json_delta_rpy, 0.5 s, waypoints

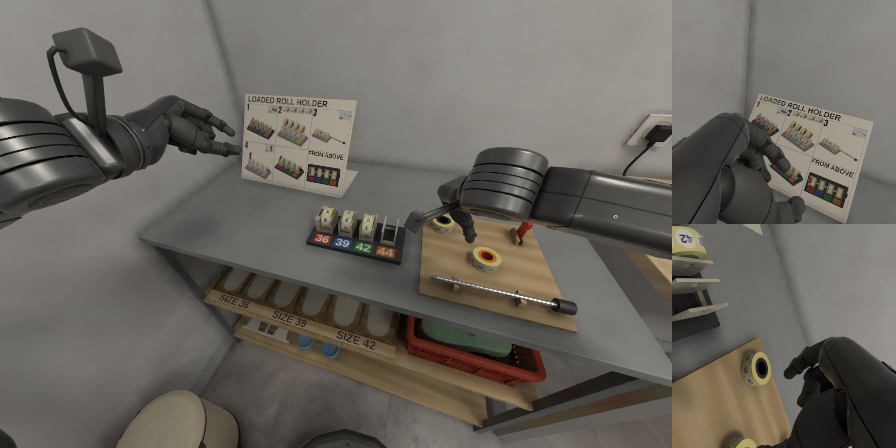R 562 -132 946, 23 -39 -89, 93 35 9, 49, tips 15 3 125, 15 91 126, 6 43 74, -10 41 66, -21 39 59. L 482 286 1128, 69 -43 -59, -70 -61 -37, 15, tips 15 -26 124, 15 -68 126, 6 -44 75, -10 -40 66, -21 -39 60. Base. Camera 164 23 1267, 71 20 -67, 23 -97 -4

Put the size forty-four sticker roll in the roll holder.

{"right": {"position": {"x": -11.8, "y": -57.2, "z": -23.7}, "rotation": {"roll": -14.0, "pitch": -0.1, "yaw": 4.4}, "thumb": {"thumb_x": -0.1, "thumb_y": 0.1, "thumb_z": 0.0}, "index": {"index_x": 0.1, "index_y": 0.4, "index_z": -0.1}, "middle": {"middle_x": 0.0, "middle_y": 0.0, "middle_z": -0.5}, "ring": {"ring_x": -0.1, "ring_y": 0.0, "ring_z": -0.4}, "little": {"little_x": 0.1, "little_y": -0.5, "little_z": -0.1}}, "left": {"position": {"x": 14.9, "y": -28.2, "z": -50.9}, "rotation": {"roll": 12.8, "pitch": 9.9, "yaw": -13.8}, "thumb": {"thumb_x": 0.1, "thumb_y": 0.1, "thumb_z": 0.0}, "index": {"index_x": -0.2, "index_y": -0.4, "index_z": 0.0}, "middle": {"middle_x": -0.1, "middle_y": 0.1, "middle_z": 0.0}, "ring": {"ring_x": 0.0, "ring_y": 0.0, "ring_z": 0.1}, "little": {"little_x": 0.2, "little_y": 0.0, "little_z": 0.1}}}
